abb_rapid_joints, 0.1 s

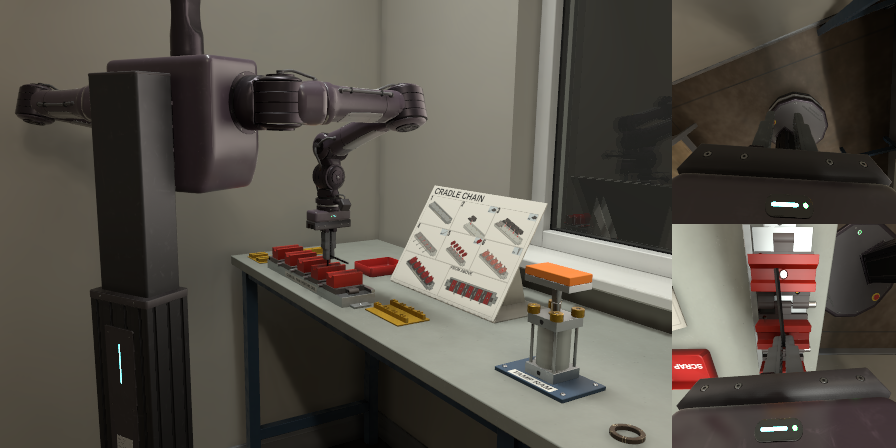R joints 90 34 -110 106 -70 -5 96, 423 -124 101, -1 0 -100, -90 43 1, 4. L joints 80 97 -96 132 -77 -10 -21, 285 369 141, 0 0 -100, 57 -82 0, 26. Torso joints 791. Base. Camera -977 -970 471, 85 50 -17, 51 -86 0
T_ROB_R: MoveAbsJ [89.7,34.1,-110.2,105.6,-70.3,-5.4,96.3], vmax, fine, tool0;
T_ROB_R: g_MoveTo 4.3;
T_ROB_L: MoveAbsJ [79.5,96.9,-96.0,131.8,-77.0,-10.0,-21.5], vmax, fine, tool0;
T_ROB_L: g_MoveTo 25.6;
Set_torso [790.9];
Set_base [0.0,0.0,0.0];

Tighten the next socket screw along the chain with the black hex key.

T_ROB_R: MoveAbsJ [92.0,33.2,-113.1,105.6,-68.5,-4.0,71.1], vmax, fine, tool0;
T_ROB_R: g_MoveTo 0.4;
T_ROB_L: MoveAbsJ [79.4,96.8,-96.0,131.7,-76.9,-10.1,-21.5], vmax, fine, tool0;
Set_base [-0.1,-0.3,0.0];
